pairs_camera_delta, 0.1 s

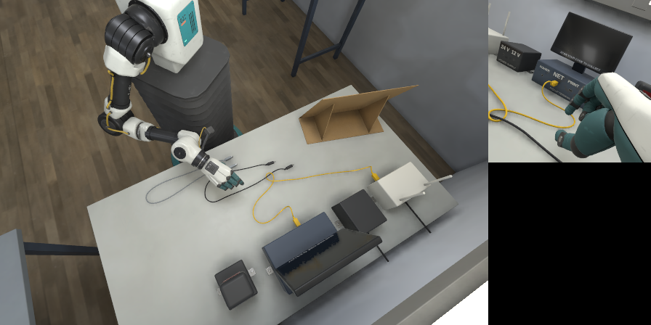R -22 66 832, 58 45 68, 57 36 -74, 13, tips 15 27 124, 15 67 125, 7 44 74, -10 40 66, -21 39 60. Base. Camera 1682, 1 -39 -92

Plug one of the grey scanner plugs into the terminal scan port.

position x=-15 y=-17 z=+23 rotation rx=+10.3 ry=+0.8 rz=+3.5 grip=-1 thumb thumb_x=+0 thumb_y=+0 thumb_z=+0 index index_x=-1 index_y=+1 index_z=+0 middle middle_x=-1 middle_y=+0 middle_z=+0 ring ring_x=+0 ring_y=+0 ring_z=-1 little little_x=+0 little_y=+0 little_z=+0
